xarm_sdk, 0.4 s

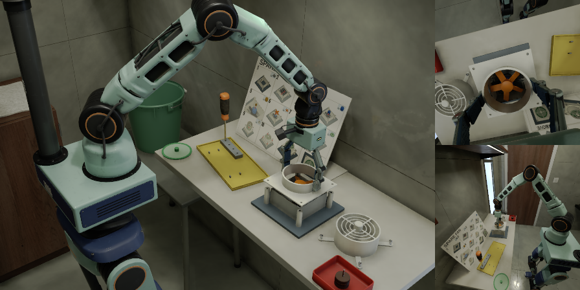R 507 -223 115, 0 0 -100, -3 100 0, 107. Base. Camera -381 -992 955, 51 67 -54, 80 -61 0
arm.set_servo_cartesian([506.6, -223.1, 114.9, 179.9, 0.1, -178.1])
arm.set_gripper_position(661)
base.move(0.0, 0.0, 0.0)

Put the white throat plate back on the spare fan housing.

arm.set_servo_cartesian([506.0, -222.7, 98.6, 179.9, 0.1, -178.6])
arm.set_gripper_position(601)
base.move(-0.2, 0.1, 0.0)
